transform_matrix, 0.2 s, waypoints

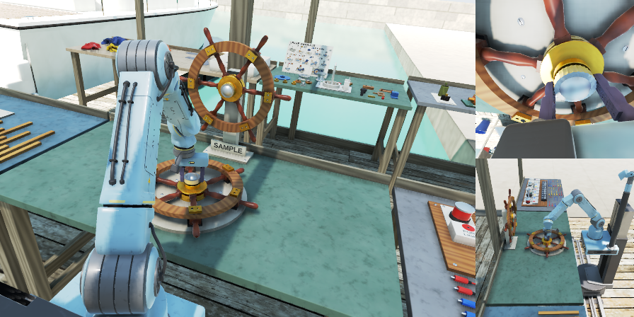R 547 144 76, -1 0 -100, 42 -91 -1, 53. Base. Camera -251 -288 651, 84 26 -48, 34 -94 8
matrix: 0.907 0.421 -0.013 0.547 0.421 -0.907 -0.001 0.144 -0.012 -0.005 -1.000 0.076; gripper: 0.053
base: 0.000 0.000 0.000

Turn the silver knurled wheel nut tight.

matrix: 0.999 -0.055 -0.004 0.562 -0.055 -0.999 -0.003 0.147 -0.003 0.003 -1.000 0.076; gripper: 0.044
